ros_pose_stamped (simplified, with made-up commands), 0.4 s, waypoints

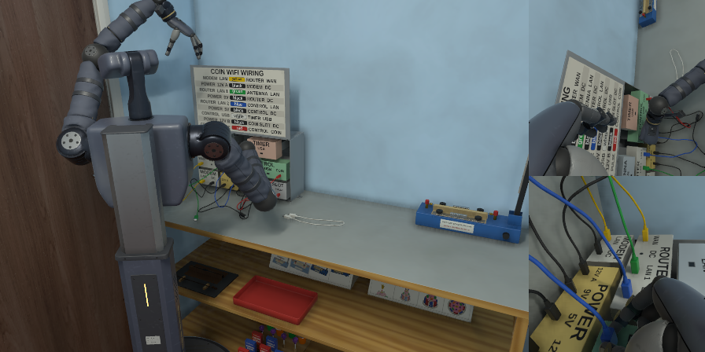R 628 -286 899, 61 -35 -71, 50 87 1, 2, tips 17 36 124, 17 60 125, 7 45 63, -10 43 55, -22 42 51. L 420 -90 1451, 16 16 -97, -13 98 14, 96, tips 15 12 123, 21 -106 124, 4 -106 125, -13 -107 122, -28 -104 102. Base. Camera -1350 -372 1599, 94 -1 -35, -2 -100 -3
right_pose: {position: {x: 0.6280, y: -0.2860, z: 0.8993}, orientation: {x: 0.241, y: 0.894, z: -0.095, w: 0.366}}
right_gripper: {position: 0.0016}
right_thumb: {thumb_x: 0.0173, thumb_y: 0.0357, thumb_z: 0.1236}
right_index: {index_x: 0.0165, index_y: 0.0597, index_z: 0.1250}
right_middle: {middle_x: 0.0066, middle_y: 0.0449, middle_z: 0.0626}
right_ring: {ring_x: -0.0099, ring_y: 0.0431, ring_z: 0.0554}
right_little: {little_x: -0.0219, little_y: 0.0418, little_z: 0.0507}
left_pose: {position: {x: 0.4197, y: -0.0903, z: 1.4515}, orientation: {x: -0.058, y: 0.992, z: 0.077, w: 0.083}}
left_gripper: {position: 0.0960}
left_thumb: {thumb_x: 0.0151, thumb_y: 0.0120, thumb_z: 0.1231}
left_index: {index_x: 0.0211, index_y: -0.1057, index_z: 0.1242}
left_middle: {middle_x: 0.0040, middle_y: -0.1062, middle_z: 0.1253}
left_ring: {ring_x: -0.0125, ring_y: -0.1069, ring_z: 0.1216}
left_little: {little_x: -0.0281, little_y: -0.1044, little_z: 0.1022}
base: {forward: 0.0000, left: 0.0000, turn_left: 0.000}

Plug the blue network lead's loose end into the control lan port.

right_pose: {position: {x: 0.6283, y: -0.2866, z: 0.8982}, orientation: {x: 0.244, y: 0.892, z: -0.099, w: 0.368}}
right_gripper: {position: 0.0000}
right_thumb: {thumb_x: 0.0199, thumb_y: 0.0681, thumb_z: 0.1070}
right_index: {index_x: 0.0221, index_y: 0.0276, index_z: 0.1081}
right_ring: {ring_x: -0.0102, ring_y: 0.0427, ring_z: 0.0557}
right_little: {little_x: -0.0215, little_y: 0.0419, little_z: 0.0508}
left_pose: {position: {x: 0.4232, y: -0.0932, z: 1.4502}, orientation: {x: -0.057, y: 0.992, z: 0.078, w: 0.082}}
left_thumb: {thumb_x: 0.0150, thumb_y: 0.0120, thumb_z: 0.1231}
left_index: {index_x: 0.0211, index_y: -0.1056, index_z: 0.1242}
base: {forward: 0.0002, left: 0.0000, turn_left: -0.001}
